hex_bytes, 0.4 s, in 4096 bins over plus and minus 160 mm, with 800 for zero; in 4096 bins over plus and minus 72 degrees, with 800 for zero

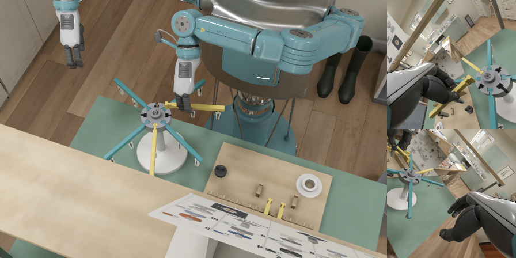R -345 1067 871, 0 100 0, -4 0 -100, 44, tips 15 17 124, 22 76 125, 4 76 125. L -49 1109 732, 6 99 -9, 8 9 99, 7, tips 15 -37 125, 22 -59 127, 3 -59 128. Base. Camera 1400, -2 86 51, 100 2 0

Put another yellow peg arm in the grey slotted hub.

8008008008008008008BC80080080080080080080080080083183F95B7F77FB7D5FFF800800800800800800800800800800800800
